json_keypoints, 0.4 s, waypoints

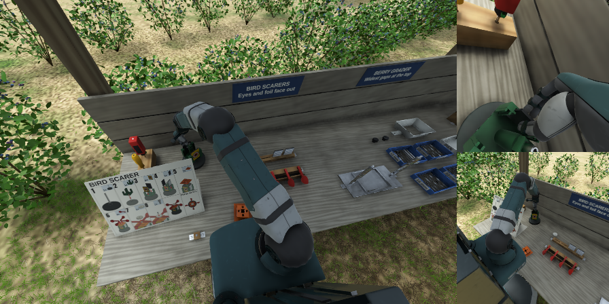R 653 298 120, -13 -22 -97, 77 59 -24, 15, tips 15 27 124, 21 56 125, 6 57 125. Base. Camera 13 160 852, 59 -11 -80, -17 -98 0
{"arm": {"points": [669.1, 325.1, 235.8, 639.5, 287.8, 124.3, 666.4, 308.4, 115.7], "thumb": [15.2, 26.7, 124.4], "index": [21.3, 56.5, 125.4], "middle": [6.1, 56.9, 124.5]}, "base": [0.0, 0.0, 0.000]}

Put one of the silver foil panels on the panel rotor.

{"arm": {"points": [669.2, 325.2, 237.6, 639.6, 288.1, 126.0, 666.3, 308.5, 117.6], "thumb": [15.2, 27.4, 124.4], "index": [21.1, 56.6, 125.9], "middle": [4.5, 57.0, 125.3]}}
